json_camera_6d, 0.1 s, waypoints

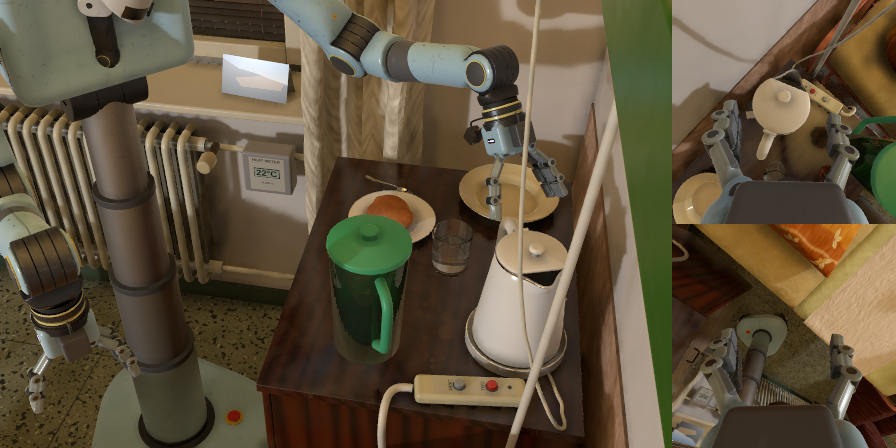R -338 220 1048, 1 77 64, -83 36 -42, 104. L 310 -27 1254, 28 95 13, -88 31 -37, 101. Camera 1075, -1 -77 -64
{"right": {"position": [-0.338, 0.220, 1.048], "rotation": [0.551, 0.527, -0.647, -0.835, 0.355, -0.421], "gripper": 0.104}, "left": {"position": [0.310, -0.027, 1.254], "rotation": [0.391, 0.013, -0.920, -0.877, 0.310, -0.368], "gripper": 0.101}}

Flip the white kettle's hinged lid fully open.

{"right": {"position": [-0.339, 0.220, 1.047], "rotation": [0.551, 0.526, -0.648, -0.835, 0.355, -0.421], "gripper": 0.104}, "left": {"position": [0.322, 0.013, 1.257], "rotation": [0.391, 0.015, -0.920, -0.875, 0.314, -0.367], "gripper": 0.044}}
